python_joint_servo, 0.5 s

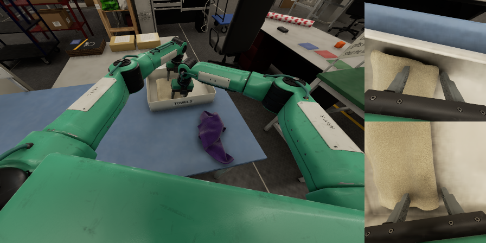R joints 83 4 -92 72 -95 70 -135, 646 128 33, 8 25 -96, 39 -90 -20, 63. L joints 83 6 -87 28 76 -91 44, 814 195 32, -4 18 -98, 37 -91 -18, 63. Torso joints 563. Base. Head 10 55. Camera 128 13 543, 56 10 -82, 17 -98 0
right.servo_j([1.442, 0.071, -1.608, 1.251, -1.664, 1.219, -2.348])
right.gripper.move(0.063)
left.servo_j([1.450, 0.112, -1.523, 0.491, 1.330, -1.581, 0.774])
left.gripper.move(0.063)
torso.move(0.563)
base.move(0.000, 0.000, 0.000)
head.move(0.176, 0.958)

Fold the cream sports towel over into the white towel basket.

right.servo_j([1.436, 0.068, -1.611, 1.245, -1.668, 1.214, -2.350])
left.servo_j([1.442, 0.115, -1.522, 0.494, 1.326, -1.575, 0.776])
base.move(0.000, 0.000, -0.001)
